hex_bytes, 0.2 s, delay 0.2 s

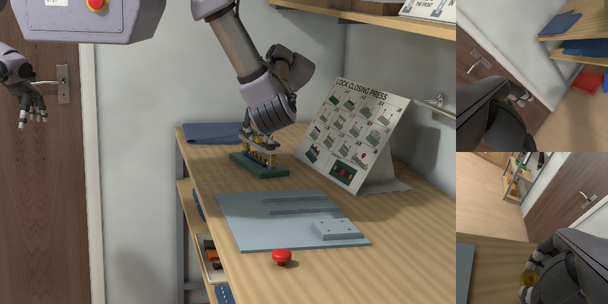R 94 442 1744, 0 100 -1, -90 1 43, 22, tips 15 29 124, 22 66 125, 5 65 125, -12 42 56, -28 40 51. L -554 415 1776, 0 100 0, -21 0 -98, 96, tips 15 12 123, 26 -105 124, 5 -106 125, -16 -106 122, -40 -102 103. Base. Camera 589, 0 27 96, 100 -1 0

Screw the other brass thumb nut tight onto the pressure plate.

5DE7C37EC8077FF659EBA800800800800800800800800800800800800800800800800800800800800800000800800800800800800800800800800800800800800800800800800
